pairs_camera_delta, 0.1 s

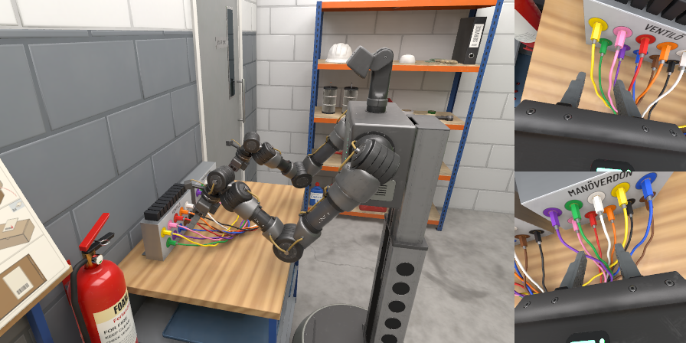R -132 22 1470, -52 72 47, 27 -38 88, 47. L -223 177 1135, -51 75 43, 18 -40 90, 47. Base. Camera 771, 0 -92 -40

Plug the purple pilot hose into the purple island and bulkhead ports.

R: position x=+12 y=-16 z=+28 rotation rx=+0.3 ry=+0.2 rz=+1.5 grip=+11 | L: position x=+2 y=+4 z=-20 rotation rx=+0.4 ry=-1.8 rz=+0.9 grip=+10 | base forward=+0 left=+0 turn_left=+0.0
